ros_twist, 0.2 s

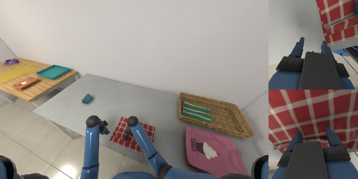R 418 10 814, 1 0 -100, -35 -94 0, 80. L 437 230 877, 22 -8 -97, -76 -64 -12, 58. Base. Head 0 42. Camera 113 0 1600, 74 0 -67, 0 -100 0

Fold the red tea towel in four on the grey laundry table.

right_twist: {linear: {x: -0.050, y: 0.020, z: 0.000}, angular: {x: 0.00, y: 0.00, z: 0.00}}
right_gripper: {position: 0.080}
left_twist: {linear: {x: 0.000, y: 0.000, z: 0.000}, angular: {x: 0.00, y: 0.00, z: 0.00}}
left_gripper: {position: 0.058}
cmd_vel: {linear: {x: 0.000, y: 0.000}, angular: {z: 0.00}}
head: {pan: 0.00, tilt: 0.00}
